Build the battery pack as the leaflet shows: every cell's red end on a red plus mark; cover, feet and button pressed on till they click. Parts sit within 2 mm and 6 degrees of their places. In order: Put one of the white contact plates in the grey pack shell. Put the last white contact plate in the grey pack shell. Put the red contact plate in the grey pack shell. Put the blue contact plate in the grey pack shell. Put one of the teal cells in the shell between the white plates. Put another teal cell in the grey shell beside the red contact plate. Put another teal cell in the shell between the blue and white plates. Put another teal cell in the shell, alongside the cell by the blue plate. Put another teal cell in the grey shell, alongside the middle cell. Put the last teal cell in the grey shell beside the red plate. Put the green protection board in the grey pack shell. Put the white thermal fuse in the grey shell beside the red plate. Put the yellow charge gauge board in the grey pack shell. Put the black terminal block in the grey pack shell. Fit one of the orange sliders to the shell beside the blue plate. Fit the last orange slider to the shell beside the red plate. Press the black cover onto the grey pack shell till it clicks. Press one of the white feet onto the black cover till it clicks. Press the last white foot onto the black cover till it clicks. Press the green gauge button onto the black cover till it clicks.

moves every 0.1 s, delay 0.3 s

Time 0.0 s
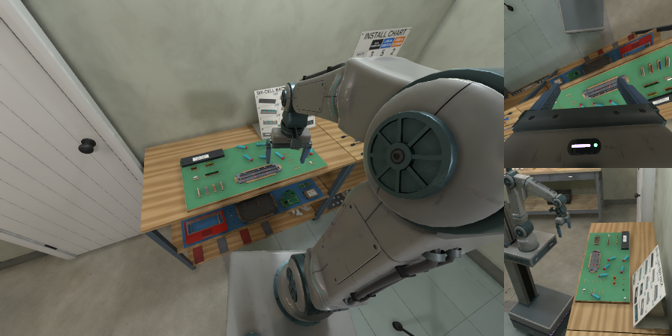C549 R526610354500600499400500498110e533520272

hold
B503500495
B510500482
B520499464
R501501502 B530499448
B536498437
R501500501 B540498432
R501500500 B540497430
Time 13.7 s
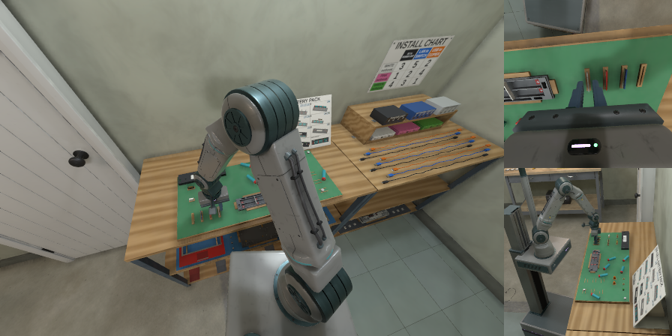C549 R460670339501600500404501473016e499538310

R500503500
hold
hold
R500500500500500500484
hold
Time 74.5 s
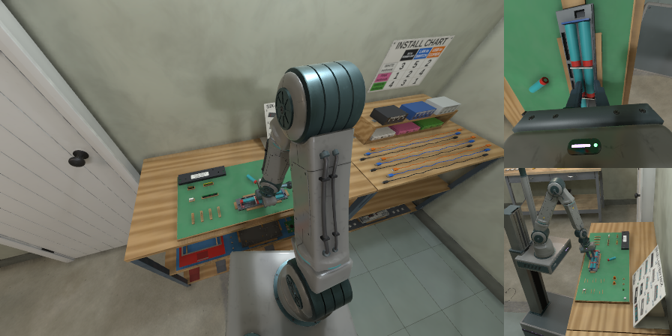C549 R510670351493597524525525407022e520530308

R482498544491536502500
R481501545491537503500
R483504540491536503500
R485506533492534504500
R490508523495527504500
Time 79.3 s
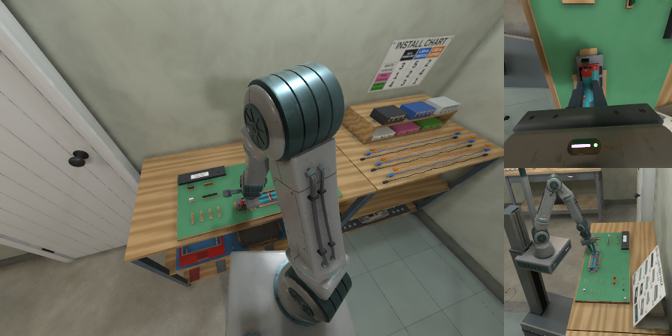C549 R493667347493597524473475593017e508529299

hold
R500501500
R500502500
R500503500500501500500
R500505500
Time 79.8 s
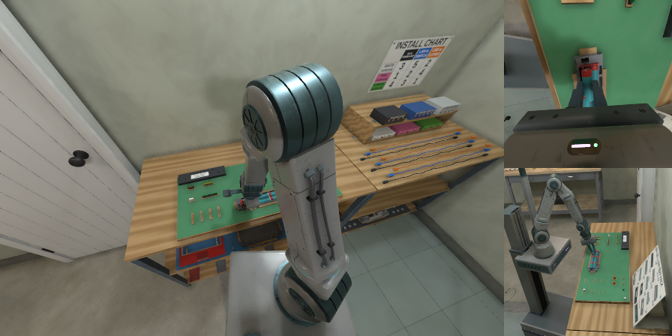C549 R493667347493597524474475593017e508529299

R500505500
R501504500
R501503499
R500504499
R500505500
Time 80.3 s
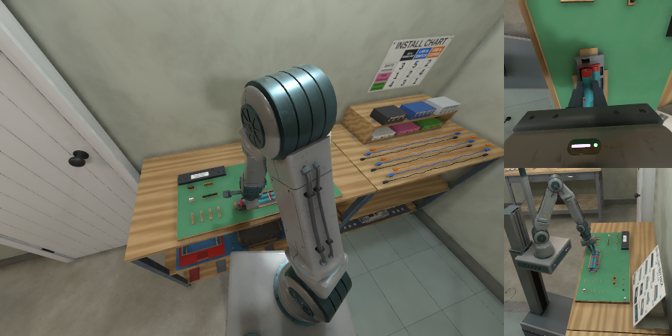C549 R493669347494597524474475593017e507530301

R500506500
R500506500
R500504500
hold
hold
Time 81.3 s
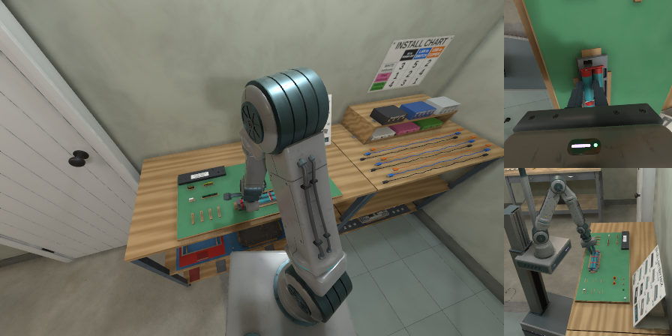C549 R493672346494597524474475593027e507532305

hold
R501494500
R499489501500498500500
R490486502499490499500
R480487505497480498500
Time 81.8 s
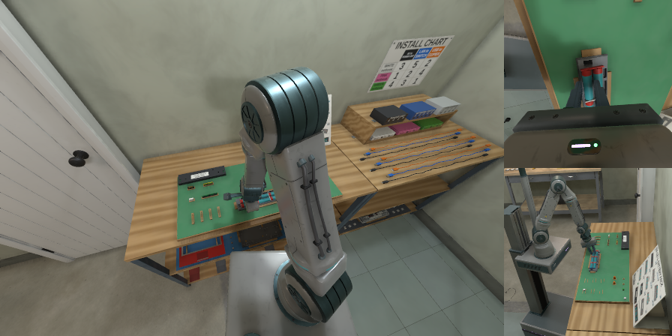C549 R493672346494597524474475593022e507532305

R466489510495469497500
R456492513494461497540
R450495514494457496540
R448498515495457495540
R447501515497457494524
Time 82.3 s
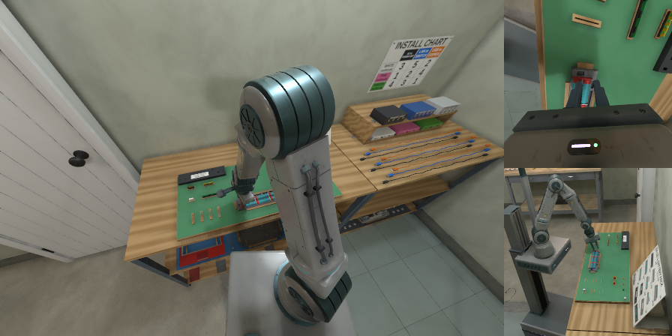C549 R483666350490598516443481580022e507530301

R449503516498457494500
R456505514498457493500
R464507512499459493500
R475510508500467495500
R485510505501478497500
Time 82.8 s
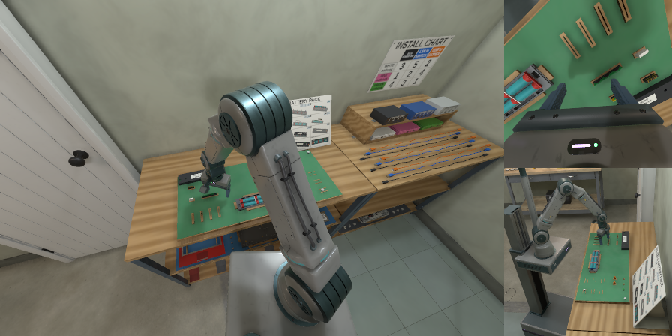C549 R454666358495600500400495508086e495542314

R494506503501489499500
hold
hold
hold
R501503500
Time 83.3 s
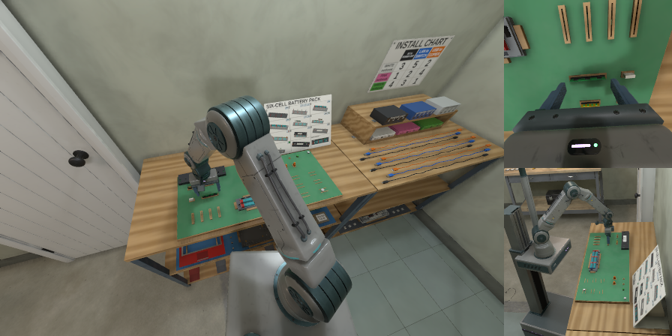C549 R446670361501600499404501472086e490548318

R501507500
R501509500
R500508500
R500506499
hold
R500501500
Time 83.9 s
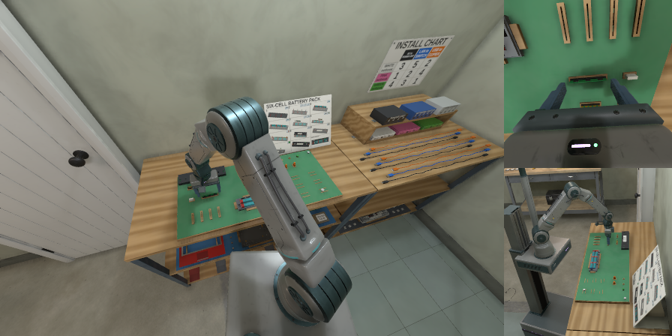C549 R447672361500600500404500473086e489549319

R500500500500500500460
R500500500500500500460
R500500500500500500460
R501500500500500500490
R500500500500500500490
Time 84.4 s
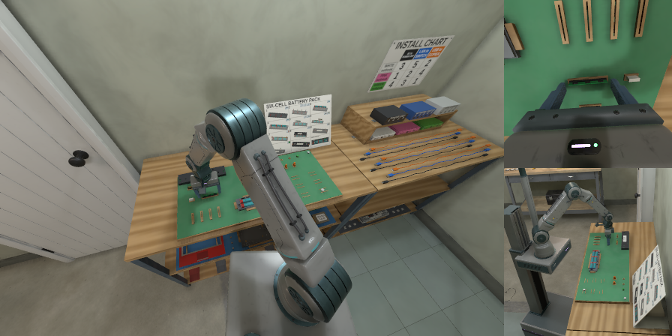C549 R446674361500600500404500473073e489550320

R500500500500500500490
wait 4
R500495500
R501490500
R506485500
R513483499
R525483499
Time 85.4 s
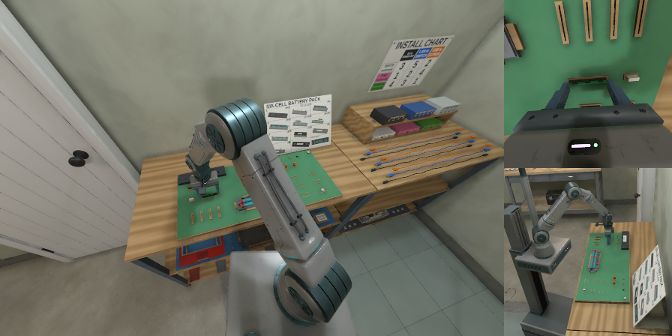C549 R447672361500600500404500473072e489549319

R536485499
R545489499
R550492499
R552496499
R553498499
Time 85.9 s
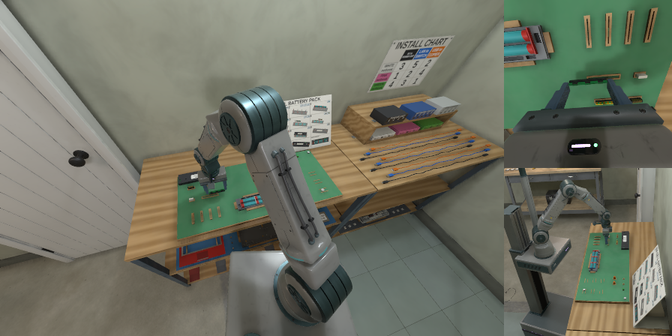C549 R458664361500600500404500472072e497542316

R552502498
R550504498
R543507499
R534509500
R522511500
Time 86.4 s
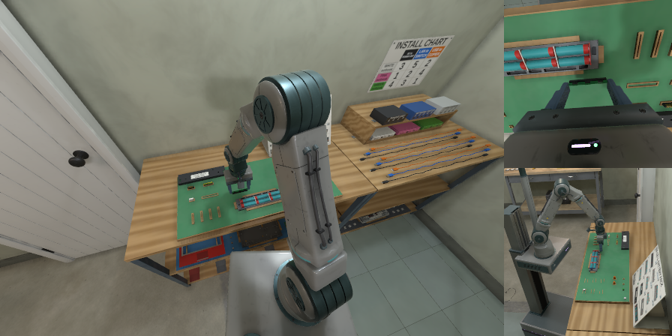C549 R486664360500600500404500473072e511535313

R512510499
R505506500
R502502500
hold
hold
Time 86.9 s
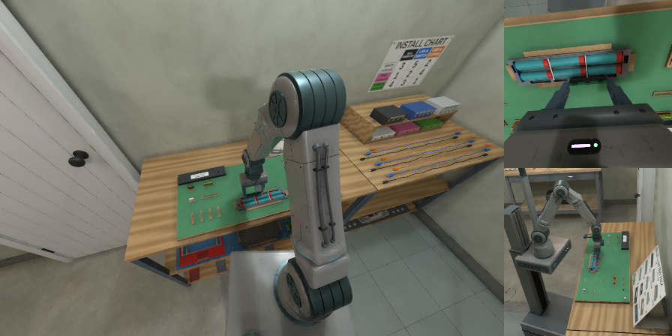C549 R499668359500600499404500473072e518535316

hold
R500501500
R500503500500501500500
R500505500
R500506500
R500505500
R500504500
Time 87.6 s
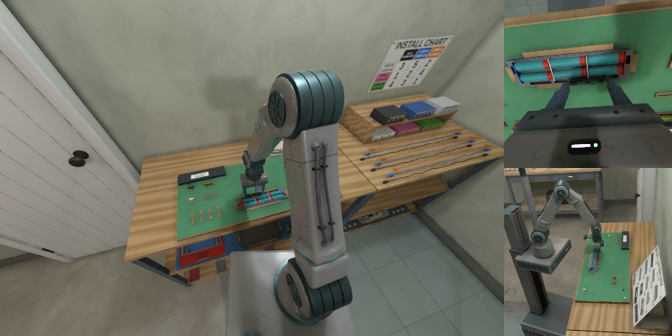C549 R499669359500600499404500473072e517536316

R500504500
R500505499
R500505500
hold
hold
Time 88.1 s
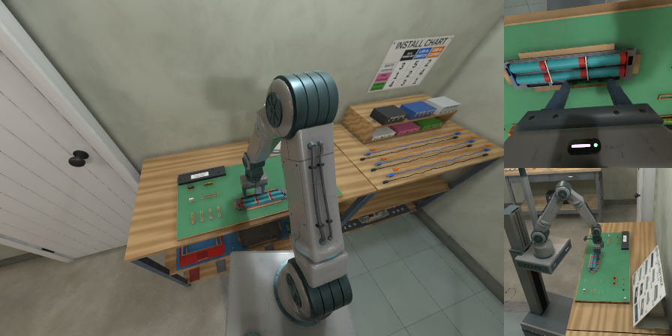C549 R499672359500600500404500473072e517537318

hold
R501500500500500500510
R501500500500500500509
hold
hold
hold
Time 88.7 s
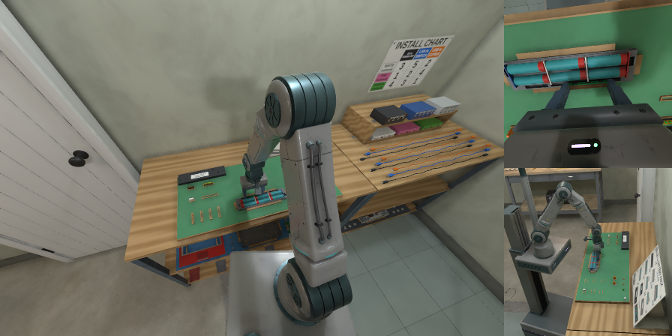C549 R499673359500600499404500473072e516538319

hold
R500495500
R498489499
R490485499
R480485498
R467487498
R456489497500500500460
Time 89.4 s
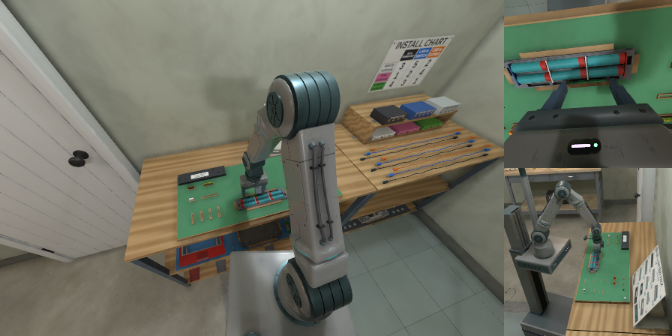C549 R497669359500600500404500473081e516536316

R448492496500500500460
R444495496500500500467
R443497496
R443499496
R443500495
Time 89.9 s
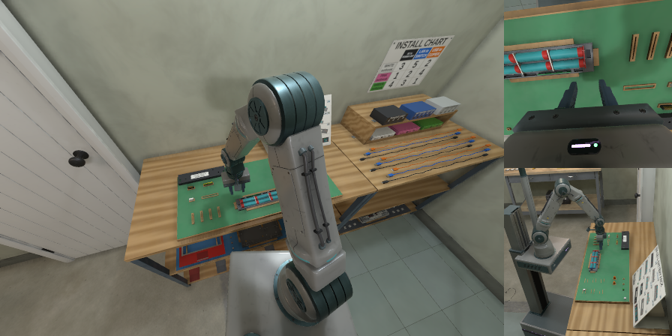C549 R475664358501600500404501473031e506537313

R444502495
R444504496
R446505497
R453507497
R462509497
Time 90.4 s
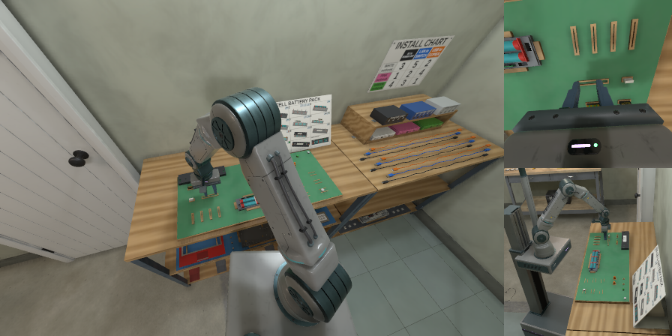C549 R448664356501600500404501474031e494542313

R474510498
R484510499
R493506500500499501500
hold
hold
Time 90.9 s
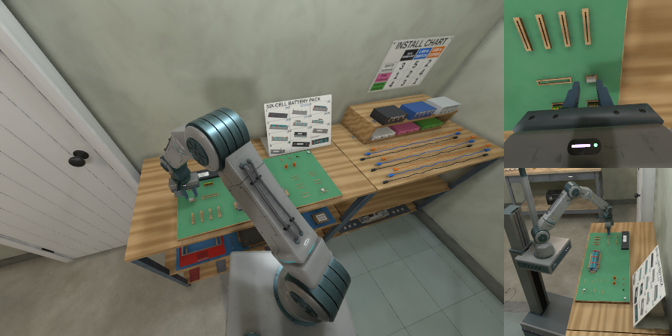C549 R427669355501600500404501474031e481552314

hold
R500503499
R500506500
R501507500
R501506500
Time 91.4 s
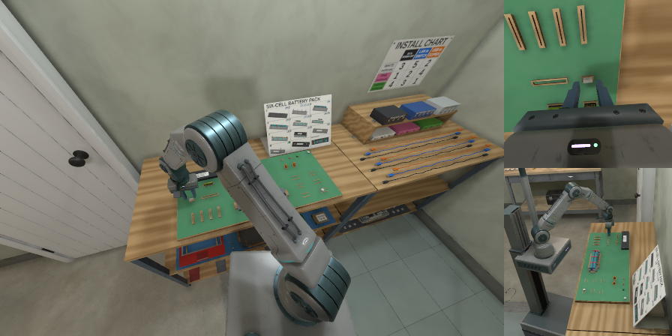C549 R426670355500600500404500473031e479553315

R501505500
R500503500
hold
hold
R500500500500500500469
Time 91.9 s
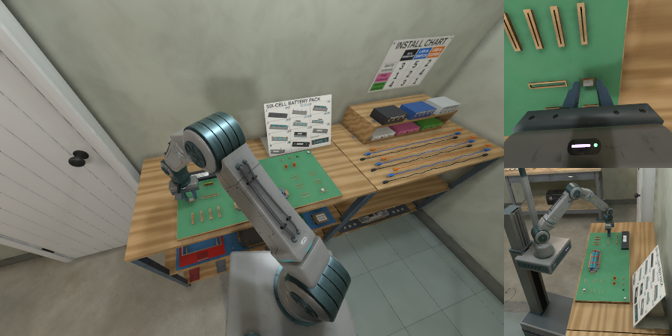C549 R426673355500600500404500473031e478555316

hold
hold
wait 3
R500495500
R501490500
R507484500
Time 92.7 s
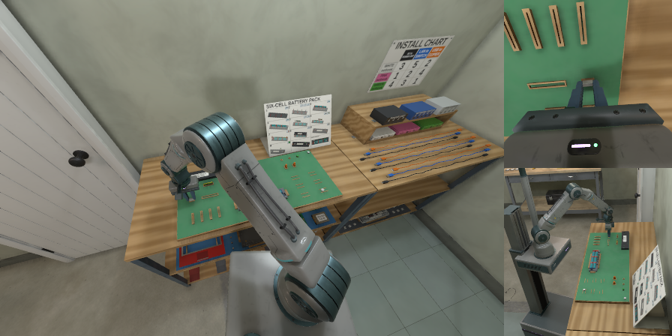C549 R426673355501600500404500473018e478555316

R516482500
R530482500
R542485500
R552489501
R556492501
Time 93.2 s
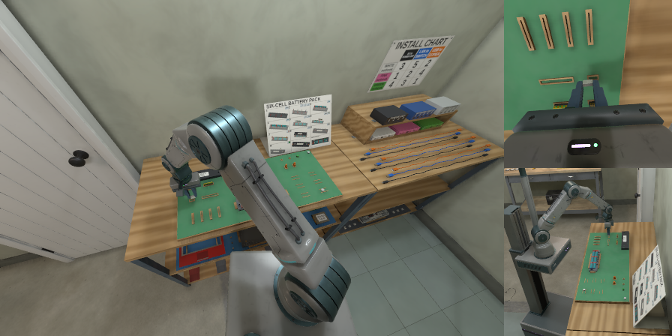C549 R433666355500600500404500473018e484548314

R558496501
R558498501
R558502501
R556504501
R549507501
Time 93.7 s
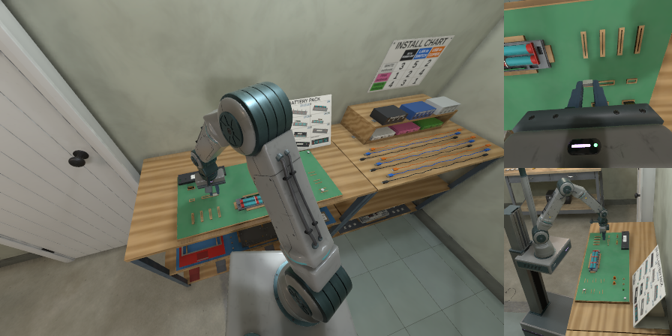C549 R459662355500600500404500473018e498539312

R540510500
R527511500
R516511500
R507507500
hold
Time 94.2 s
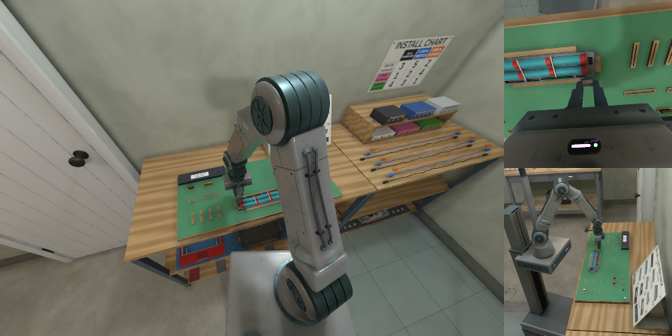C549 R484665355500600499404500473018e510535312

hold
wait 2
R500502501
R500504501
R500505500
R500505500
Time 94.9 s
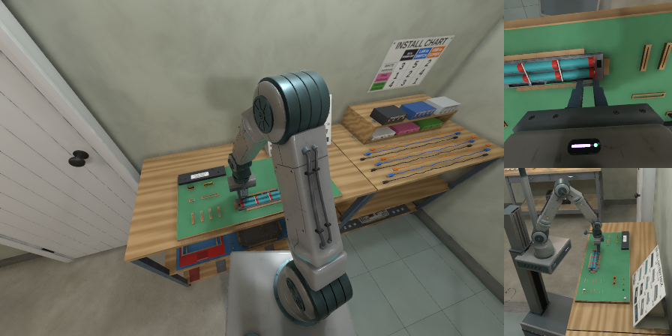C549 R486668355500600499404500473018e511535314

R500505499
R500503500
R500502500
hold
R500501500
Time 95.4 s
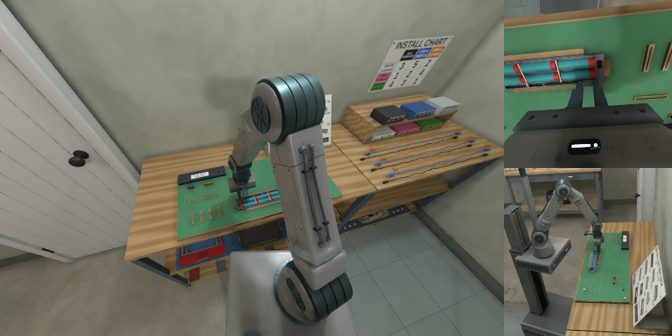C549 R486670355500600499404500473018e510537315

hold
hold
R500500500500500500510
R500500500500500500509
hold
hold
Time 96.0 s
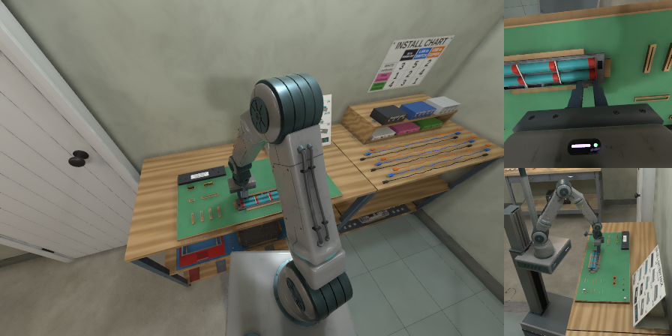C549 R486671355500600499404500473018e510537316

hold
hold
R501495500
R499491501
R492488504
R482489509
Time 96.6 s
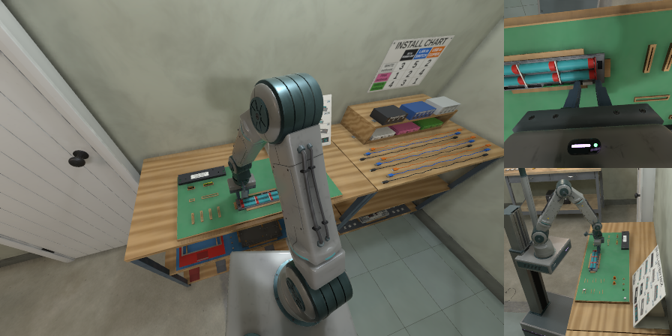C549 R486671355500600499404500473027e510537315

R469491515
R460494520500500500530
R453496523
R450499525
R449501525
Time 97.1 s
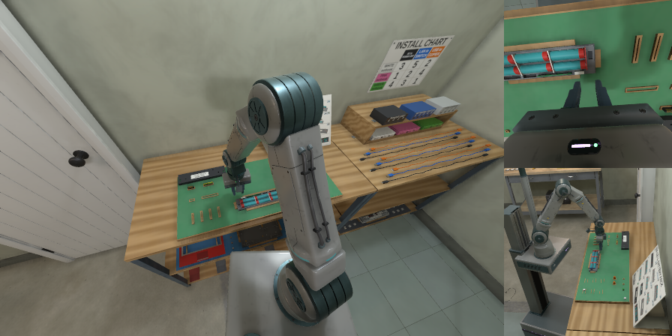C549 R479666359500600499404500473027e508537315

R450503525500500500500
R456506522
R464508518
R476509513
R486509508
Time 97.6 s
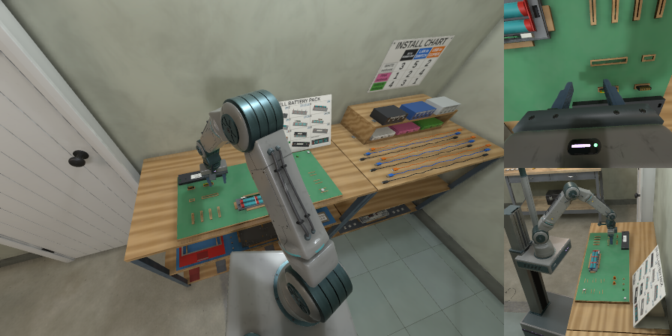C549 R454665372501600499404501473057e495548322

R494506503
R498502501
hold
hold
R500504500
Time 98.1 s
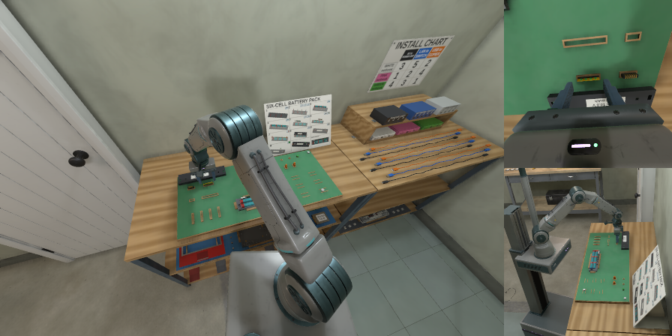C549 R442670378501600499404501473057e488557326

R500507500
R500509500
R500508500
R500506500
hold
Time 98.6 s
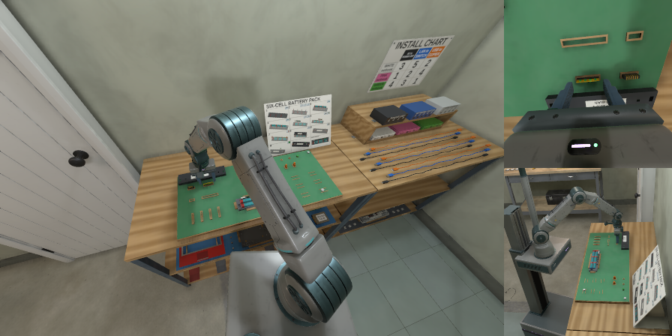C549 R442672378501600499404500473057e487558327

hold
R501500500500500500460
R500500500500500500460
R500500500500500500460
R500500499500500500490
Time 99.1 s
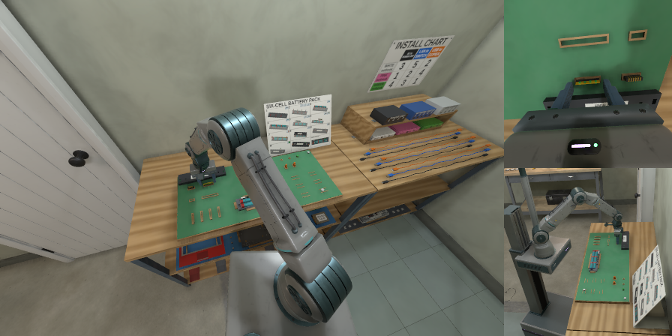C549 R442674378501600499404500473057e487559328

R501500499500500500490
R500500500500500500490
hold
hold
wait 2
R501495500
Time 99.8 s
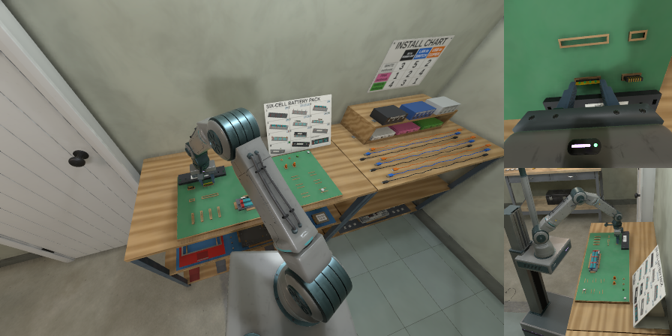C549 R442674378501600499404501473044e486559328

R502490500
R507485499
R514482498
R528481496
R540483494
R550487493
R554491493
